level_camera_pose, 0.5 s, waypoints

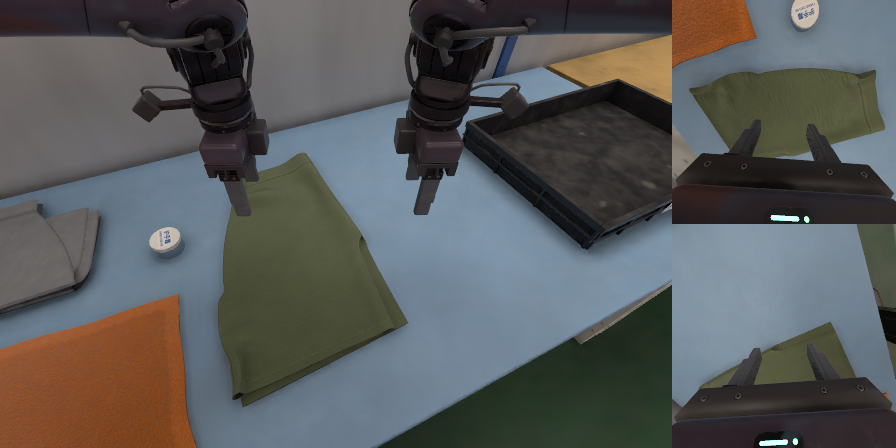R 124 345 370, 0 100 0, 1 0 -100, 65. L -135 346 368, 0 100 1, 0 -1 100, 65. Base. Head 0 49. Camera 528, 0 75 66, 100 0 0
R531586343500600500501500400065 L466587342500600501500499600065 B500500500 E500500

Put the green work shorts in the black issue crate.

L467587342 B539412658
